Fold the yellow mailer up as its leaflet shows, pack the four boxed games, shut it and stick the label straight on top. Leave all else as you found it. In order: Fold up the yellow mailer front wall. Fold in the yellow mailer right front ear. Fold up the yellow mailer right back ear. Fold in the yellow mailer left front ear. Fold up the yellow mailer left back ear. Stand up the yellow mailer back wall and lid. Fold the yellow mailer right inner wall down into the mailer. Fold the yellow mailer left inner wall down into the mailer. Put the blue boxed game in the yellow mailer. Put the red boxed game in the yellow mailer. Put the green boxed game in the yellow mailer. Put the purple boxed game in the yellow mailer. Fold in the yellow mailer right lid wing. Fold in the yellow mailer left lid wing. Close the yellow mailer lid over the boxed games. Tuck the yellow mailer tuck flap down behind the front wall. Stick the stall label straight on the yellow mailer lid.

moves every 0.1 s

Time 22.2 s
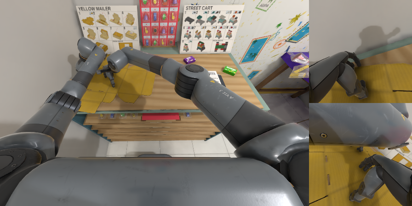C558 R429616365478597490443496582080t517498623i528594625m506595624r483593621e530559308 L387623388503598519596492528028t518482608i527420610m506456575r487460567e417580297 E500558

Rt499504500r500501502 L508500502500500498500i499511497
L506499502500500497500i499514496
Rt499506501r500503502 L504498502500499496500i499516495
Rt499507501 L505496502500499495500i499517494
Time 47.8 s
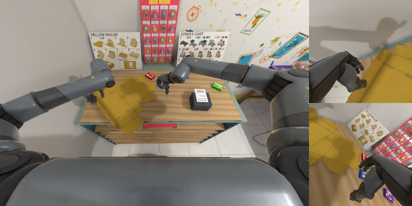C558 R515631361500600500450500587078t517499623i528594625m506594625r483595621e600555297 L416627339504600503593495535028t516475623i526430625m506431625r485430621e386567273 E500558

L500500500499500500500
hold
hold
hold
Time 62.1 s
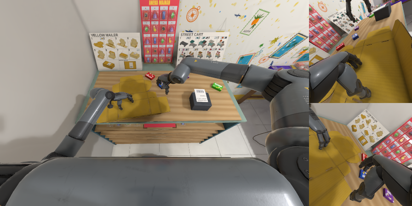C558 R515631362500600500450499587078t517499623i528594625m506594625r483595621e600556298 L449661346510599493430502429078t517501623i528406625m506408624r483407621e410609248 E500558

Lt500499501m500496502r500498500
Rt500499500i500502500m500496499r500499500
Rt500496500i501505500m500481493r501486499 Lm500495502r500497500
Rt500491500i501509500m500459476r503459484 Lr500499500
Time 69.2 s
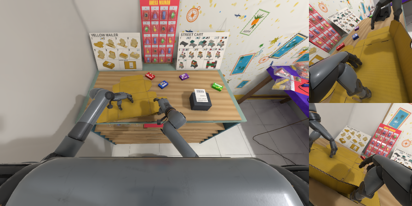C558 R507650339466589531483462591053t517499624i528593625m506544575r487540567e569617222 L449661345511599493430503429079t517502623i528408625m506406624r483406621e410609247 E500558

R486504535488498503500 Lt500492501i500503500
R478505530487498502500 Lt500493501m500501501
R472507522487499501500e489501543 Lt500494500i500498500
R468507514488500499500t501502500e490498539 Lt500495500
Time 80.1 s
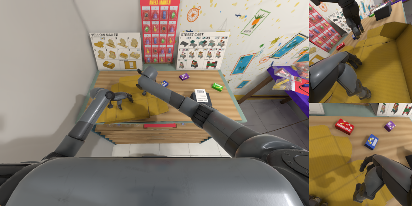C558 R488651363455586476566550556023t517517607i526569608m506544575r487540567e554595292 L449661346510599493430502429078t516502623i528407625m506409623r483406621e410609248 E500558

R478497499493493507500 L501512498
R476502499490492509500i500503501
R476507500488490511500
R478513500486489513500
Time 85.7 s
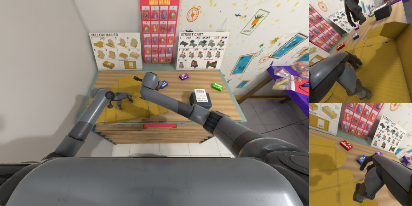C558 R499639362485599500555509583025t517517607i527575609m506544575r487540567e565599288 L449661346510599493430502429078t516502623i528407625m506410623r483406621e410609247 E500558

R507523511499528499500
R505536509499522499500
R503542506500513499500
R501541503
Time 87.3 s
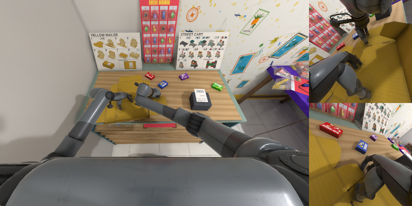C558 R498664365487599504580508560026t517518607i527577609m506544575r487540567e548601286 L449660346510599493430502429078t516503623i528407625m506410623r483406621e410609248 E500558

hold
R493502501499499501500i500496500
R491502500498499502500i500496501e498497503
R491500501497499504500
R492498501496499505500i499493500
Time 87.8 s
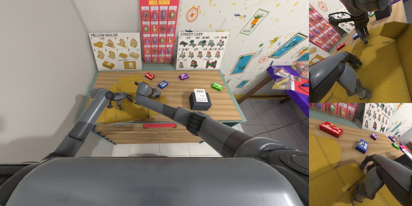C558 R497663365484599502580512559027t517518607i527579610m506544575r487540567e548600287 L448661346510599493430502428078t516503623i528407625m506410623r483407621e410609248 E500558

R492497501495498506500
R492494502494498508500i499491499
R491490502492498511500i499489498 L500512497
R489486501490498513500
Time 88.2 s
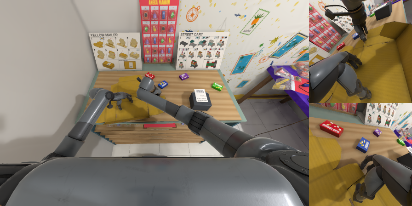C558 R496660365473596492578527557028t517517607i527580611m506544575r487540567e550600287 L448661346510599493430502428078t516503623i528407625m506410623r483407621e410609247 E500558

R486483500490498514500i499487497 L501512497
R482482499490497514500e505494507
R479485497492495510500i499487497e505491511
R475488496494493507500e501489512
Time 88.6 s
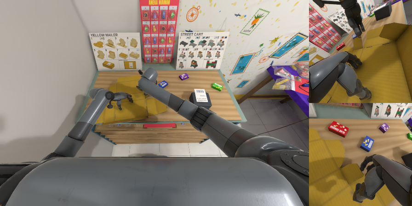C558 R490652363458588480569546556023t517517607i526569607m506544575r487540567e552598290 L449660345510599493430502429078t516503623i528407625m506411623r483407621e410609247 E500558

R474492496494493506500e498488511
R478493499495493506500i500499500e494490509
R477497499493493507500i500501500e488491506
R476501499490492509500i500503501 L501512498
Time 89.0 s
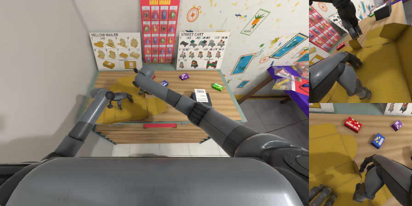C558 R481649362453583470560555558021t517517607i526567607m506544575r487540567e550593294 L449661345510599493430502429078t516502623i528407625m506410623r483406621e410609247 E500558

R476507500487490511500i500504501
R478512500486489512500i500505501
R483520501488491510500i500505501e473477510
R488524502492493507500i500505501e470473508
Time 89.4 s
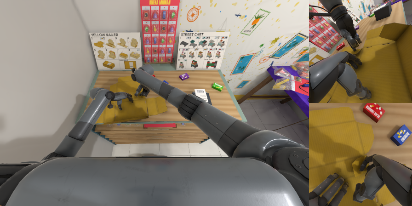C558 R471654359447566446540575553024t517517607i526572608m506544575r487540567e539585298 L449660346510599493430502429078t516503623i528407625m506410623r483407621e410609247 E500558

R495516503e478482504
R499505502i501506501e495495501 L500512498
R499491501i501508502e514503503
R502476501i501508502
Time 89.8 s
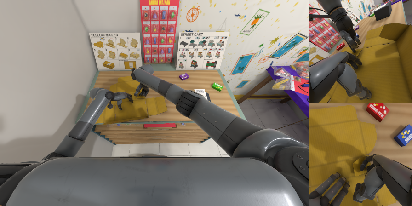C558 R470652360447565445538576553026t517517607i527576609m506544575r487540567e536581300 L449661346510599493430502429078t516503623i528407625m506411623r483407621e410609248 E500558

R508465502504503497500i500505502
R514462502510506493500i500502501
R515467499514501493500t500494504i500504504
R511480497515487497500t500489512i501508511
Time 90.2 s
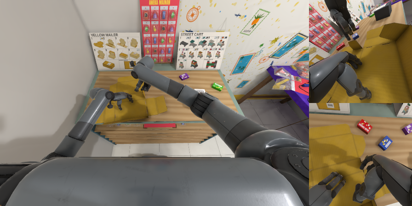C558 R474638360450575457545565561029t517516608i527580611m506544575r487540567e551586300 L449660346510599493430502429078t516503623i528407625m506410623r483407621e410609247 E500558

R507492495514475501500t500485515i501511514e528504498
R506498495513471503500t500487511e527502498
R505499494512470503500i501505504
R505499493512470503500
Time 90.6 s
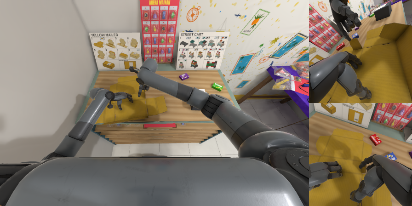C558 R478635356468584457508548588051t517500623i528592625m506544575r487540567e563587299 L449661345510599493430502429078t516503623i528407625m506410623r483407621e410609247 E500558

R504498494512470503500
R504499494512470503500
R504499493512470503500
R505499493512470503500
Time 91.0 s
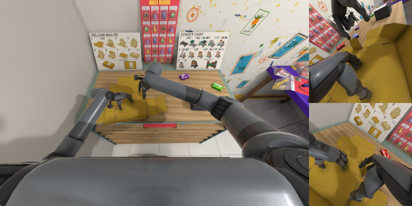C558 R480634353481591462470531590052t517500623i528593625m506544575r487540567e572587297 L449661346510599493430502429078t516503623i528407625m506410623r483407621e410609247 E500558

R505499493512470503500
R505499493512470504500
R505499493511470504500
R505499493511470503500e517491500
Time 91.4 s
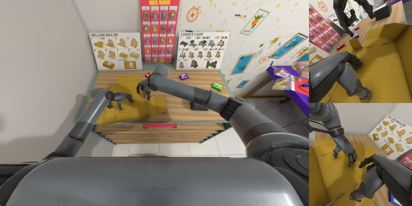C558 R483633349491597476428510568052t517500623i528593625m506544575r487540567e580586295 L449661346510599493430502429078t516503623i528407625m506410623r483407621e410609247 E500558

R505499493511472503500e515490500
R504499495510476502500
R503500497507483502500
hold
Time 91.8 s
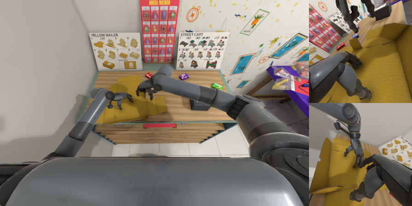C558 R485632346494599487410500545052t517500623i528593625m506544575r487540567e586583295 L449661346510599493430502429078t516503623i528407625m506410623r483407621e410609247 E500558

hold
hold
hold
R487509500 L500506498
R474518498500499499500 L500499498t500498501i500499500m500495502r500499500
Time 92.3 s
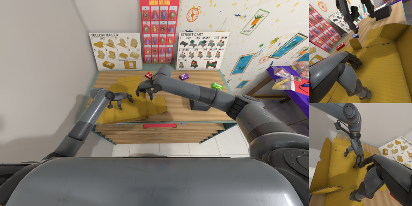C558 R483634346493599487410500544052t517499623i528593625m506544575r487540567e584583295 L449661345510599493430502429077t517502623i528407625m506410623r483406621e410609247 E500558

R468527497 L501485499t500501500i500498500m500494501r500498500
R470532496500499500500 L500469499t500503500i500497500m500494501r500497500
R481536495 L499454498i500497500m500497500e493496502
R492537496 L498448494501497499500t500499500i500499500m500501500r500502500
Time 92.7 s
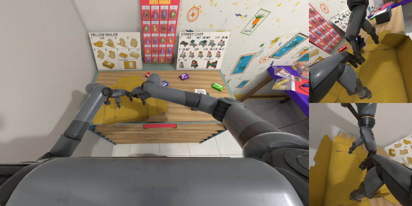C558 R472647344495599487409501542052t517499623i528593625m506544575r487540567e573589295 L449648344510599490430500429083t516503623i528404625m506403625r483403621e408608247 E500558

R499535498 L489456484505489497500t500493501i500503500m500503500
R500530500 L479470473508481495500t500497500i500502500m500502500r500502500
R500525499 L473484466510476493500t500495501i500503501m500501500
R499519499 L472493464512474492500t500502500i500501500
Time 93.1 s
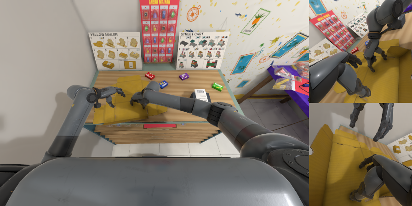C558 R470659344493599487409499542051t517499623i528591625m506544575r487540567e569593293 L442634335517598505450513414077t517499624i528406625m506405625r483406621e408608227 E500558

R502517498 L471498463512473492500e538500423
Ri500504500 L471500466511473493500i500500499e548496428
Ri500504500 L471500468511474493500e554490436
Rt500502501i500505500 L471500469511475494500e549481443
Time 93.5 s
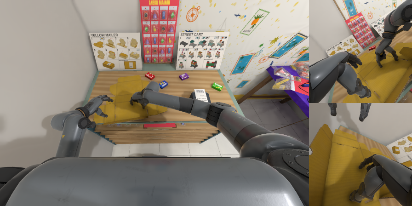C558 R469659345493599488409498542052t517498623i527590625m506544575r487540567e568593294 L430632320521593530489533406078t516500624i528407625m506406625r483406621e426606197 E500558

Ri501506500 L474500473509478495500e533476454
R503517498t500503501i501507500 L480500479507482495500e520477466
L489502490504490497500e511486481
Ri501507499 L496502499
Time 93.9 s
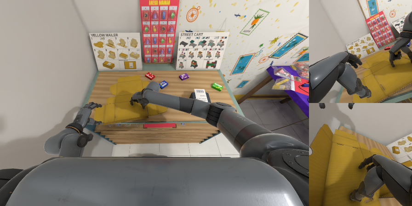C558 R470659345493599488409499542051t517499624i527590626m506544575r487540567e568593294 L422631311517588545514543411078t516501624i528407624m506406625r483406621e437597183 E500558

Ri501507499
R503517499499500499500t501505500i500498500m500500499
Rt501512501i500490501m500500497r500500497
Rt501517501i499485501
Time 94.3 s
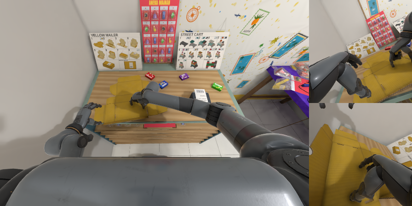C558 R469659345493599488409499542054t516498623i528593625m506544574r487540566e568593294 L421631311517587546515544411078t516501624i528407624m506406625r483406621e437597182 E500558

Rt501516501i499487501m500500497r500500497 L499502504
Rt500513501i499490501m500500497r500500497 L499503506
Rt501512501i500491501m500500497r500500497
Rt501511501i500492501m500500497r500500497
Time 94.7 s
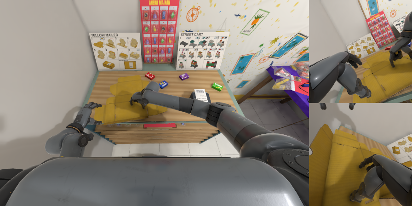C558 R469659345493599488409499542054t516498623i528593625m506544570r487540562e568593294 L421631311517587546515544411078t516501624i528407624m506406625r483406621e437598183 E500558

Rm500500497r500500497
Rt501510501m500500497
Rm500500497r500501497
Lt500501500i500498501m500505499r500501500
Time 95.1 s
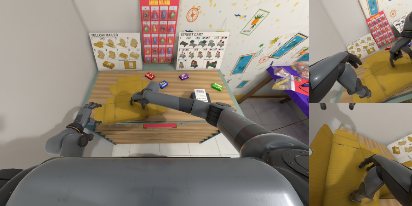C558 R469659345493599488409498542054t516498623i528593625m506544566r487541558e568593294 L421631311517587546515544411078t516501624i528406624m506406625r483406621e437598183 E500558

Rm500501498 Lt500505500i500494501m500522493r501514499
Rm500501498r500501499 Lt501509499i501491500m500544474r503541484
Lt501510498i501492499m500543458r504551460
Li500495499m500526463r502535453
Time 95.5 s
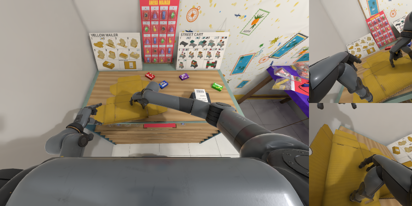C558 R469659345493599488409498542055t516498623i528593625m506545564r487542557e568593294 L421631311517587546515544411069t517510623i529396624m506453591r487454594e437598183 E500558

Lt500504499r500514464
Lm500502493
Lm500500495r500501494
L499500503500499500500t500497501i500506501m500500496r500500497
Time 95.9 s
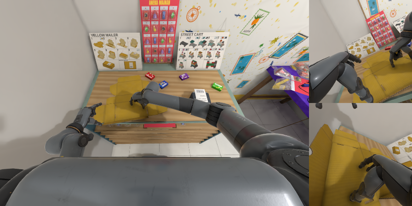C558 R469659345493599488409498542055t516498623i528593625m506545564r487542557e568593294 L421631311516587546515544411071t517513622i529395624m506456577r487460568e437598183 E500558

L492491502499496500500t500492502i499509501e493496497
L484480500498493501500t500488502e462481491
L484477500499493502500t500493501i500505500e447470489
L488482501501495501500t500496500i500503500e459472492
